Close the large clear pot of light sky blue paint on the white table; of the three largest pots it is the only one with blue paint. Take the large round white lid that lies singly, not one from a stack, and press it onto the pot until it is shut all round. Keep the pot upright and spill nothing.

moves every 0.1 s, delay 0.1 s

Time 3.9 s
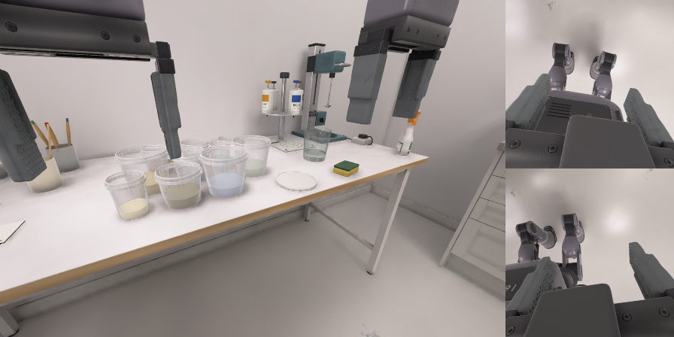C523 R545509319500600500588500547094e596484278 L468515293499600500589500546094e433479234

hold
R502508502500503503500e509508504
R504520506501507508500e522518506
R509534511501510511500e532527506
R512543514501510512500e536535506
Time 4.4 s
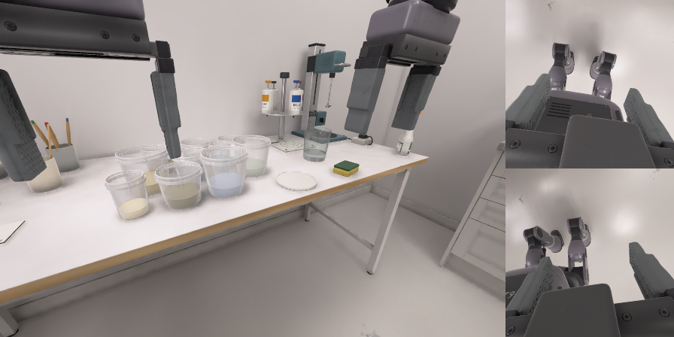C523 R546514321493600501591506541094e600487279 L468515293499600500589500546094e433479234

R514548517501510512500e537542507
R516549518501511512500e535549508
R516546518501510511500e532554508
R515543518501509511500e527560510
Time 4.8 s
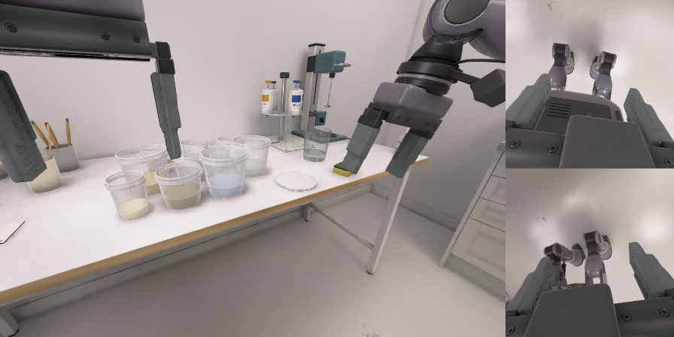C523 R553535328476597505594522527094e615505282 L468515293499600500589500546094e433479234

R514539519501509510500e520559509
R512534519500508509500e513539499
R512530519500507507500e509515488
R514528524501508508500
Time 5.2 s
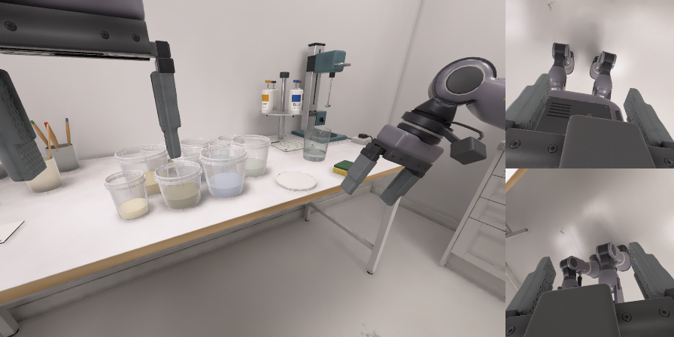C523 R558550336463592509592536515094e624527284 L468515293499600500589500546094e433479233

R515528534501509510500
R512525544501511511500
R503516551501511511500
R494507555501511511500
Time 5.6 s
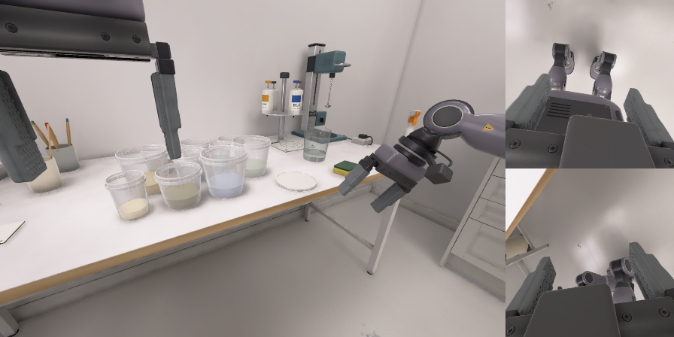C523 R563561352451586517587549503094e626529282 L468516293499600500589500546094e433479234

R486501556501511511500
R481499555501511512500
R477498554501511512500
R475498553501511512500
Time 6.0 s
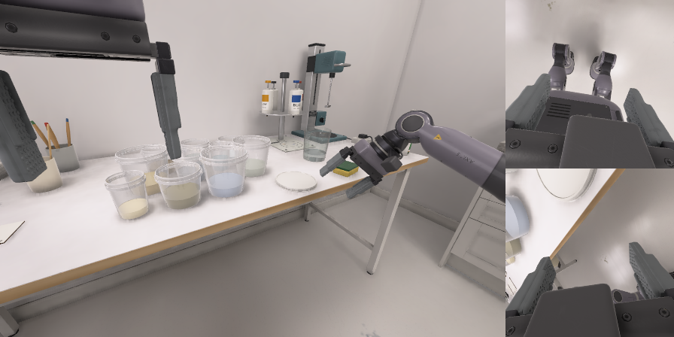C523 R557561375440576526577563492094e619546299 L468515293499600501589500546094e433479233

R473498552501511512500
R473499552501512512500
R472501551501512512500
R471502551501511512500
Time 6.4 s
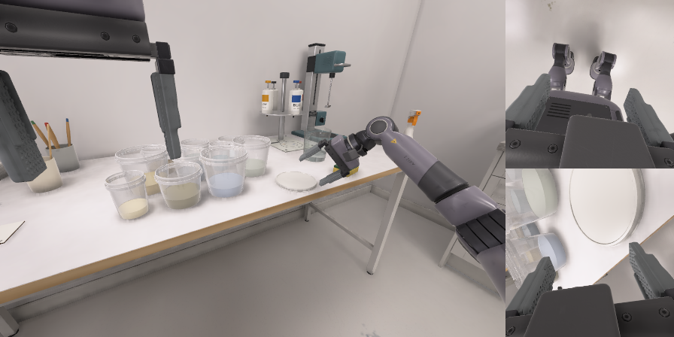C523 R546561397433565536563576481094e603558314 L468515293499600501589500546094e433479234

R471503550501511512500
R475503544501511512500
R482502532501512512500
R490501519501510510500
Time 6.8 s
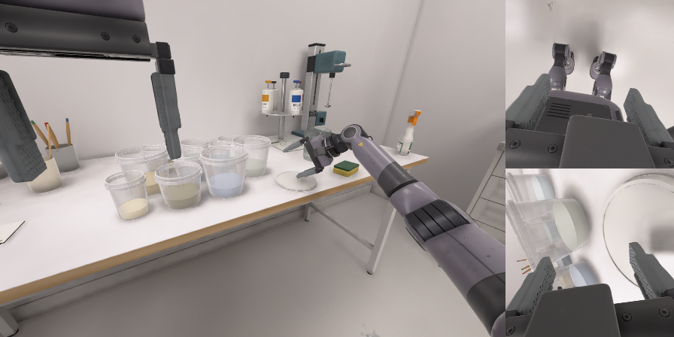C523 R535562417429552548546585474094e587559323 L468516293499600500589500546094e433479233

R496501508
R499500502500502502500
hold
R501500500
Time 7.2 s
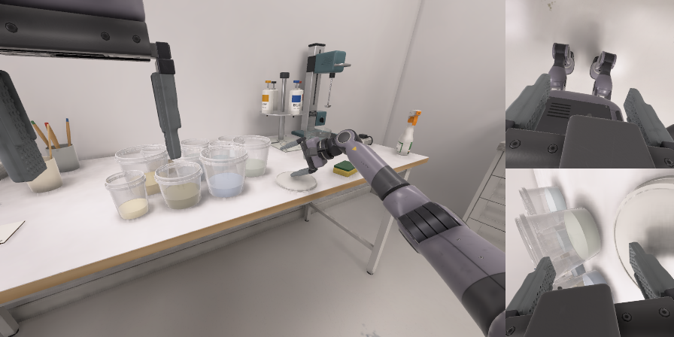C523 R534562420429547553537588472094e584561324 L468515293499600500589500546094e433479234

hold
R501501500
R501502499
R503503498
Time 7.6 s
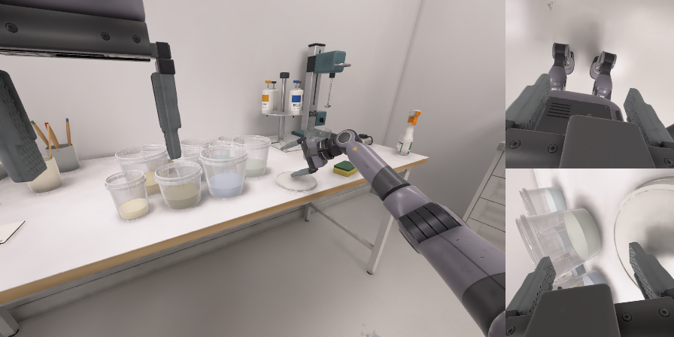C523 R534562420429547553537588471094e584561324 L468515293499600500589500546094e433479234

R503504497501499500500
R503504496
R502503497
R502504498
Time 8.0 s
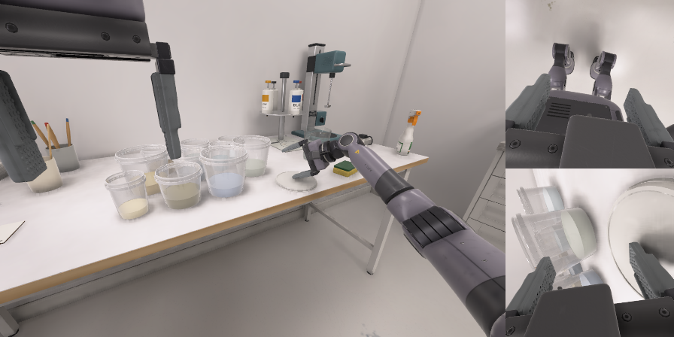C523 R535564419429547553538588473094e586562323 L468516293499600500589500546094e433479234

R501505499
R500500500
hold
hold
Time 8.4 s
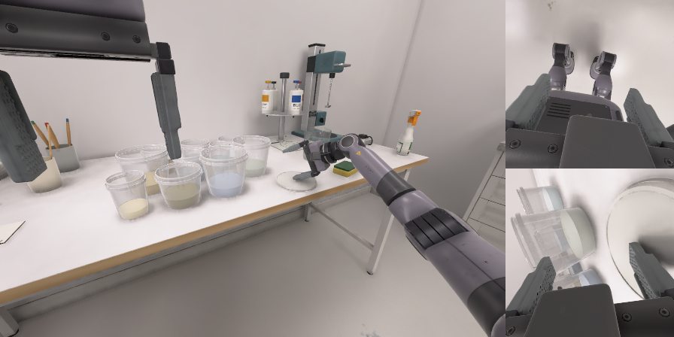C523 R535564418429546553538589473094e587563322 L468516293499600500589500546094e433479234

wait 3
R501501499
R503503497
R510503493
R516503488
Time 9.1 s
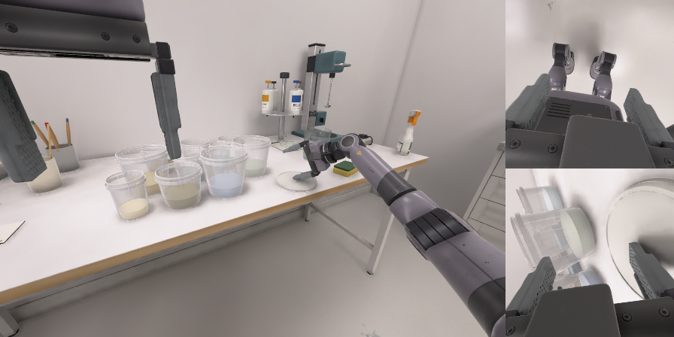C523 R536564418429546553538589473094e588563322 L468515293499600500589500546094e433479234

R521503484
R522503483
R519503485
R515502487500500500460
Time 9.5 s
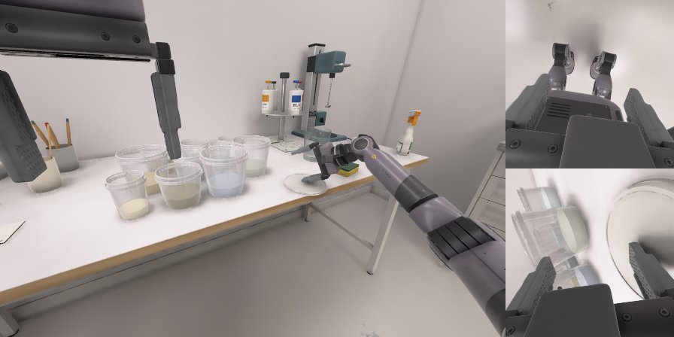C523 R543564412429546553537589473094e597564317 L468516293499600500589500546094e433479234

R514497489502500504460
R515491489505500508460
R520490485507500510500
R524493481507500509500e529498472
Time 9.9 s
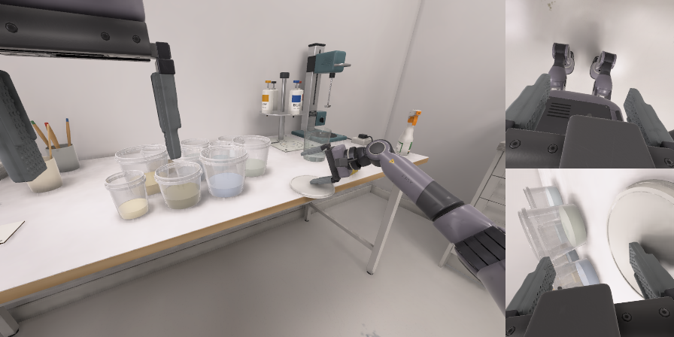C523 R549563407427540555532592476094e604565310 L468516293499600500589500546094e433479234

R526496480506500509477e525502471
R526499480506500509500e515516473
R528503479507500509500e507529473
R529506478507500510500e499537475
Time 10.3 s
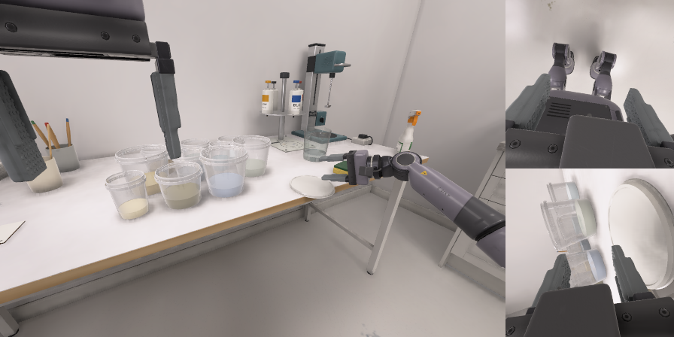C523 R560560399422524558520597486054e614567299 L468515293499600500589500546094e433479234

R527516480508500512500
R522528483509500513500
R514525490507500509500
hold
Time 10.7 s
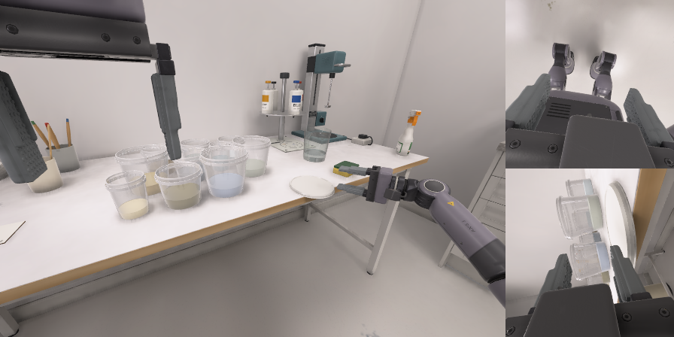C523 R571566390420504560503600498051e611585288 L468516293499600500589500546094e433479234

R500501500
hold
hold
R499501500
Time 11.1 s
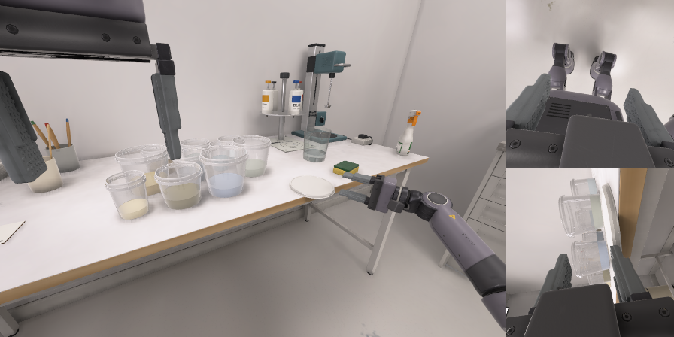C523 R572569390420500560500600501051e609588287 L468516293499600500589500546094e433479234

hold
R499501500
hold
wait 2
R499510500
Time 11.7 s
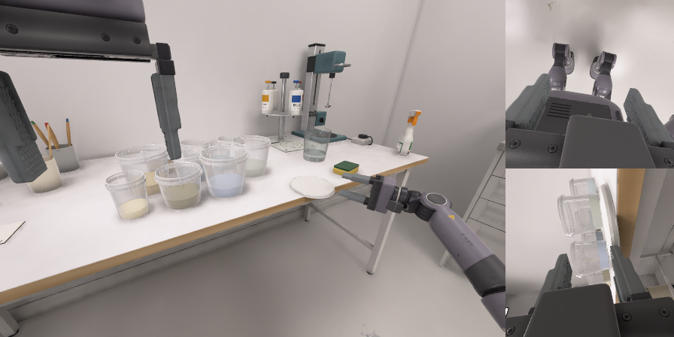C523 R572569390420500560500600501051e609588287 L468516293499600500589500546094e433479234

R497520501
R492523505499500501500
R488517508
R487510509
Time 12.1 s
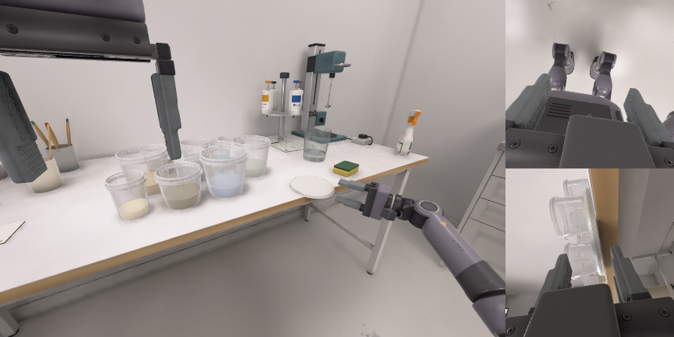C523 R569576391420499560499600500051e607591287 L468516293499600500589500546094e433479234

R489505508
R494501505
R498500502
hold
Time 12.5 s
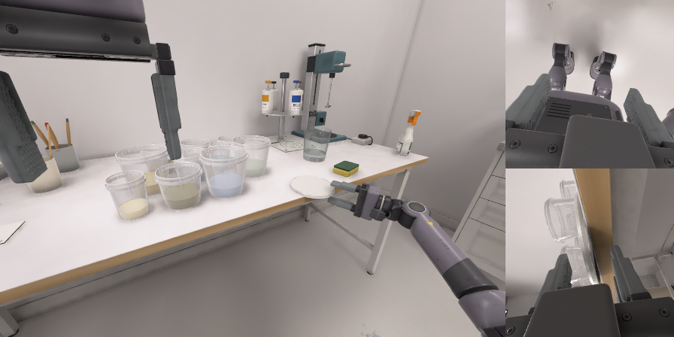C523 R566578394420499560499600500051e604592290 L468516293499600500589500546094e433479234

R500500500500499500460
R500500500500499500460
R500500500500500500460
hold
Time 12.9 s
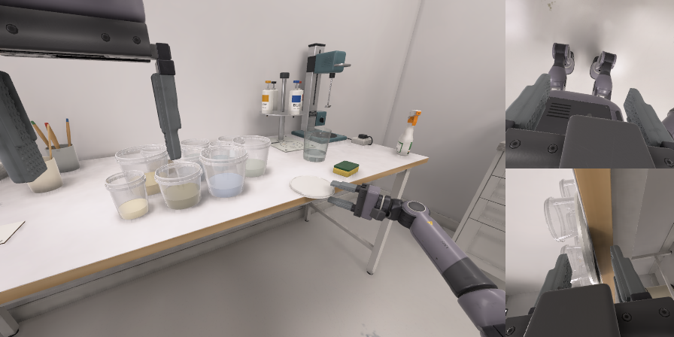C523 R566578394420499559499600500039e604592290 L468516293499600500589500546094e433479234

R500500500500500500476
hold
hold
hold
hold
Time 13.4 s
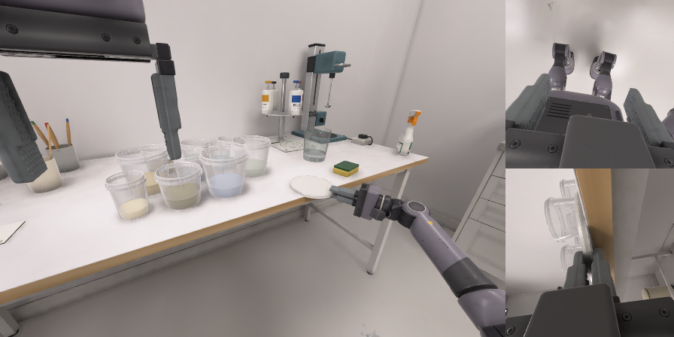C523 R566578394420499560499600500011e604592290 L468516293499600500589500546094e433479234

hold
R499499500499500500500
R494489499
R488476499
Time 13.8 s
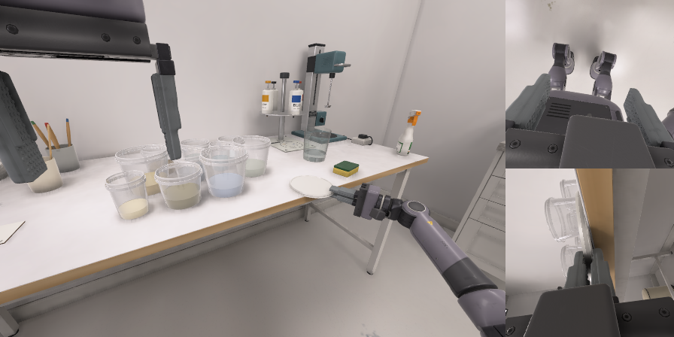C523 R565578394420500560499600500010e604592290 L468516293499600500589500546094e433479234

R483463499500501499500
R479455499499502499500
R477452499499503499500
R476452499499503499500
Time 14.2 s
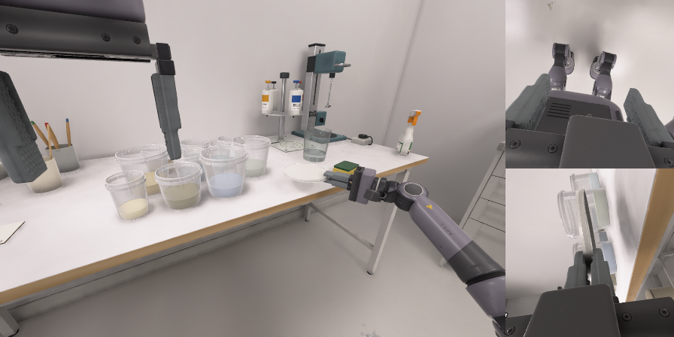C523 R557562393421502561501600498009e608586291 L468516293499600500589500546094e433479234

R474453499499502499500
R470456498499502499500
R466462498499502499500
R464468497499502499500
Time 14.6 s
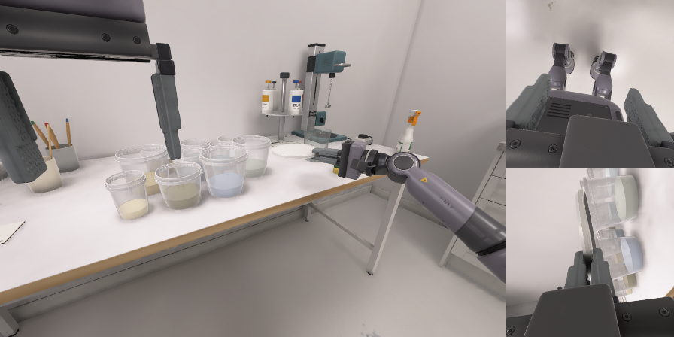C523 R546543393423505564503600496009e614572296 L468516293499600500589500546094e433479234

R461475497499502499500e495476518
R456481496499502499500e482496524
R450488497499502499500e472510528
R448494496499502499500e465515529
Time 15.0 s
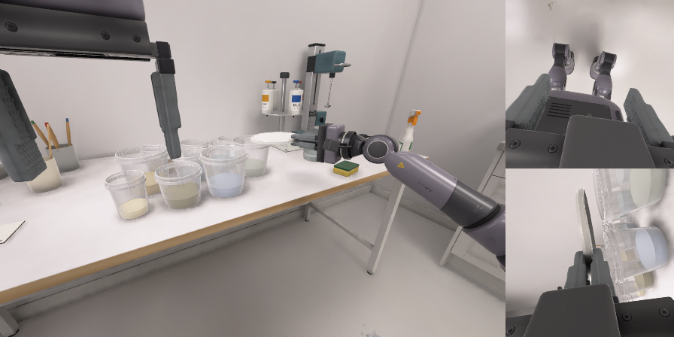C523 R528533392426507567505600495009e612561304 L468515293499600500589500546094e433479234

R447500496499503499500
R447503496499503499500
R447505496499503498500
R447507496499502498500
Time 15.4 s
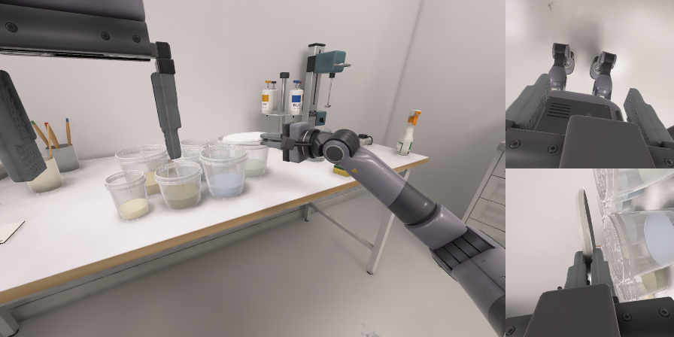C523 R506534390429510569507599492009e596568316 L468515293499600500589500546094e433479234

R455507497498502499500
R467507498498503499500
R482505499
R493502499500501499500
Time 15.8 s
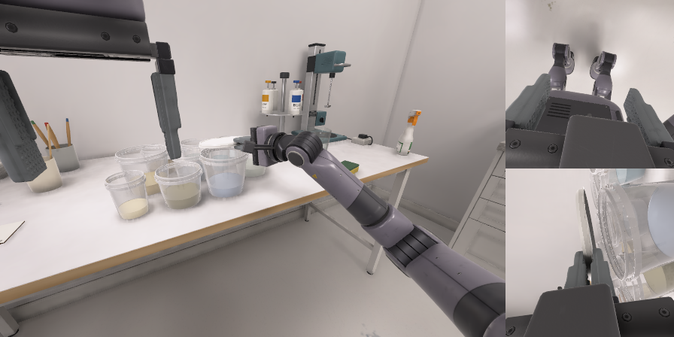C523 R489537389432513572509599490009e579572322 L468515293499600500589500546094e433479234

hold
hold
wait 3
R501500500
R502500500
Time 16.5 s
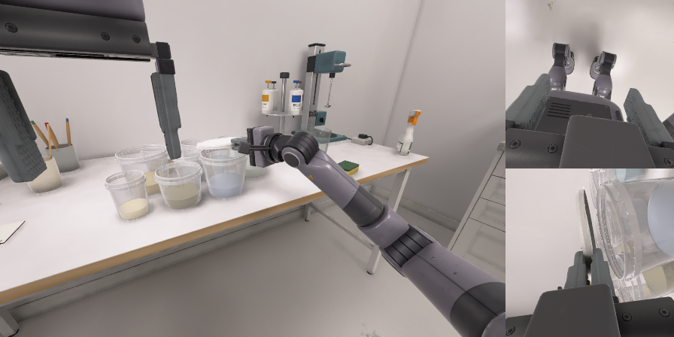C523 R488537389432514572509599490009e577572323 L468515293499600500589500546094e433479234

hold
hold
R500501500
R500506500501500500500
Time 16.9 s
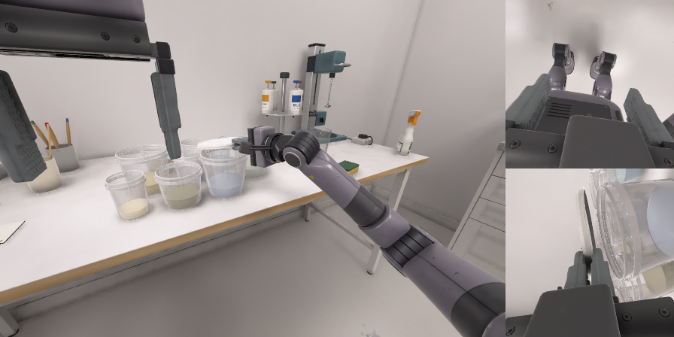C523 R489537389432514572509599490009e578572323 L468515293499600500589500546094e433479234

R500510500
R500511500
R500509500
R502506498
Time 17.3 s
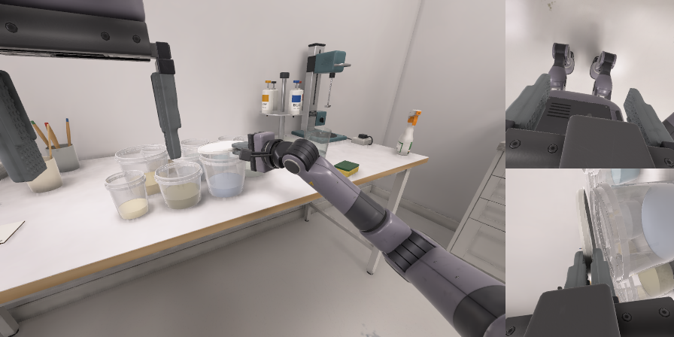C523 R489541389432513572509599490009e578574322 L468515293499600500589500546094e433479234

R503502496
R505500495
R505500495500500500510
R504500496500500500505
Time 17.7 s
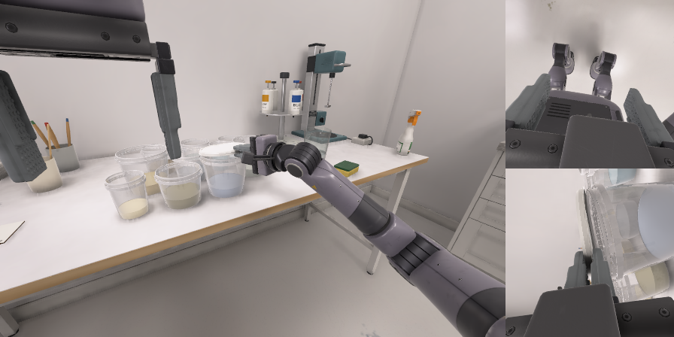C523 R490542388432513572509599491009e580575321 L468516293499600500589500546094e433479234

hold
hold
hold
hold
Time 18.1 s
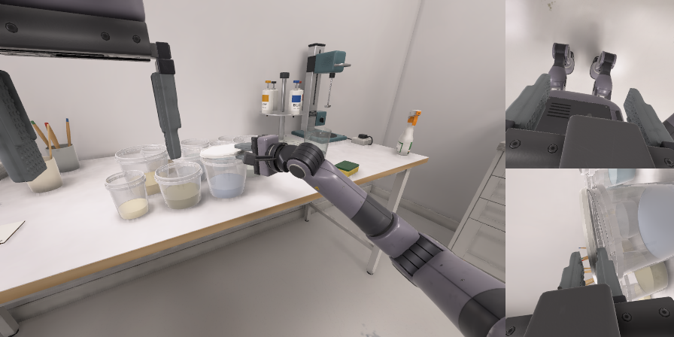C523 R491541387432513572509599491014e581575320 L468515293499600500589500546094e433479234

hold
R502499498
R505499495
R508498492
R509498490
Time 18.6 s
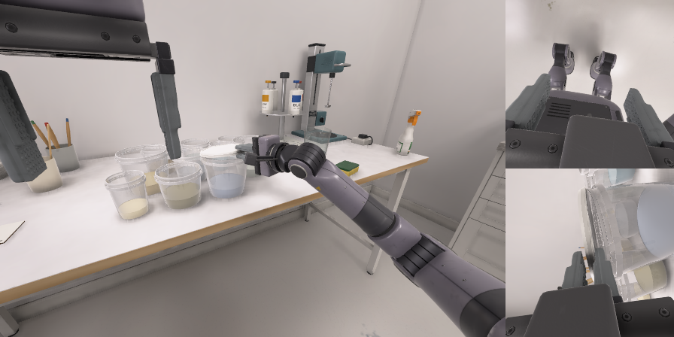C523 R492541386432513572509599491014e582575320 L468515293499600500589500546094e433479234

R509497490
R508497491
R505498495
hold
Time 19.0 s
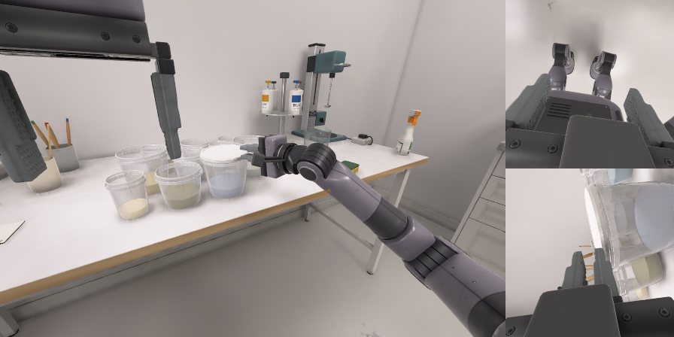C523 R496540382432513572509599491014e587575318 L468515293499600500589500546094e433479234

hold
R500500500
hold
R499497502497500497486
R496492506491500491500
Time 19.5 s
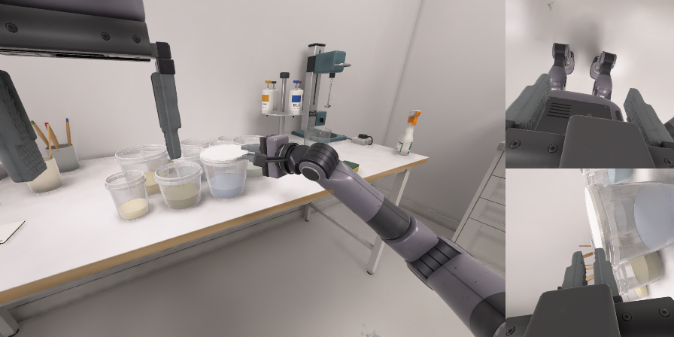C523 R496540381432514572510599490014e587575318 L468515293499600500589500546094e433479234

R490490511487500488500
R483493517485500486500
R478498523485500486500
R476501526486500486500
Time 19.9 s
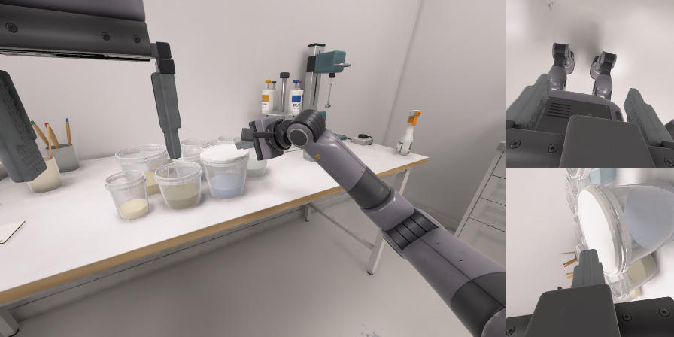C523 R491537387437539567527592472000e578564326 L468515293499600500589500546094e433479234

R476505525486500486500
R478507524485500486500
R482509519485500486500
R488510513486501486500
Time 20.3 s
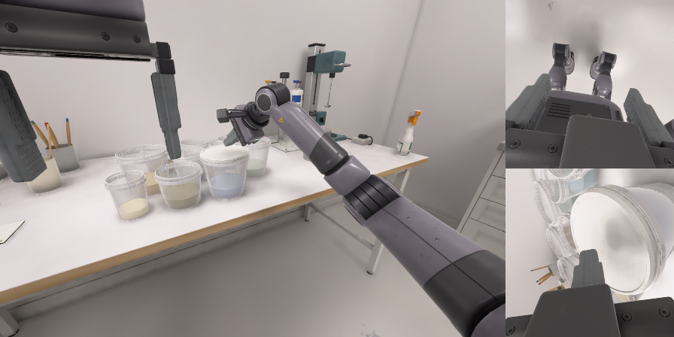C523 R481539397447564555544577453000e558550331 L468515293499600500589500546094e433479234

R494511507490501489500
R498512503495501495500
R500513501
R501513501500500500500
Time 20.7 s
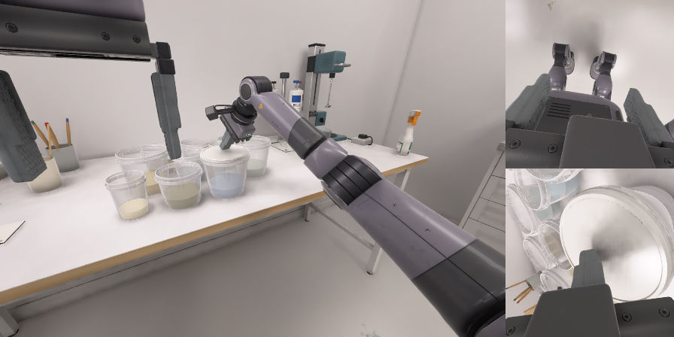C523 R479543400456577547552564444000e545540330 L468515293499600500589500546094e433479234

R501514500
R500518500
R500522501
R500525501
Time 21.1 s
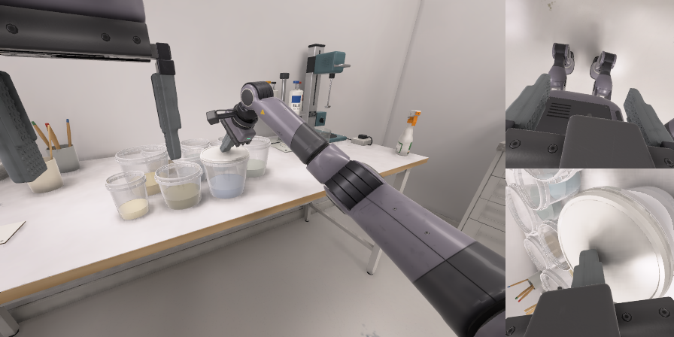C523 R479544400454574549551567446000e547542331 L468516293499600501589500546094e433479234

R500526501
hold
R500525501
hold
hold
